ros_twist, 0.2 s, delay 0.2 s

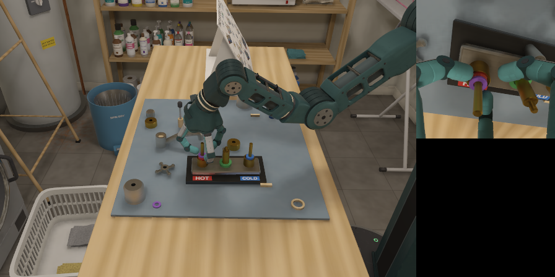R 580 264 59, -5 1 -100, -100 1 5, 32, tips 0 -24 137, 21 12 136, -21 12 136. Base. Camera 390 1001 680, 19 -78 -60, -97 -25 1

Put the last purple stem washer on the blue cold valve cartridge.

twist: {linear: {x: 0.000, y: 0.000, z: 0.125}, angular: {x: 0.00, y: 0.00, z: 0.00}}
gripper: {position: 0.032}
thumb: {thumb_x: 0.000, thumb_y: 0.000, thumb_z: 0.000}
index: {index_x: 0.000, index_y: 0.000, index_z: 0.000}
middle: {middle_x: 0.000, middle_y: 0.000, middle_z: 0.000}
cmd_vel: {linear: {x: 0.000, y: 0.000}, angular: {z: 0.00}}
